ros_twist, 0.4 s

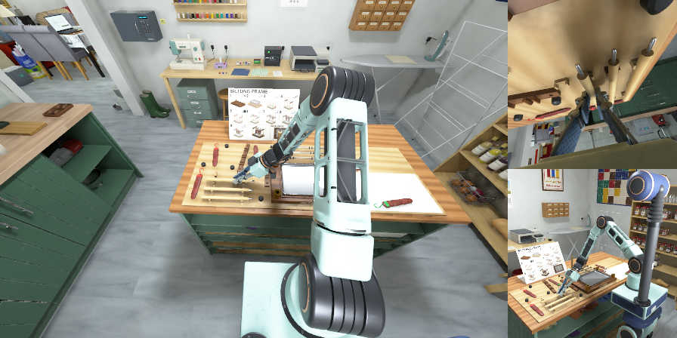R 496 237 48, 1 71 -71, -100 1 0, 14. Base. Camera -3 138 716, 65 2 -76, 3 -100 0

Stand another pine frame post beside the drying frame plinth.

twist: {linear: {x: -0.017, y: -0.137, z: 0.148}, angular: {x: -0.16, y: -0.11, z: -0.21}}
gripper: {position: 0.000}
cmd_vel: {linear: {x: 0.000, y: 0.000}, angular: {z: 0.000}}
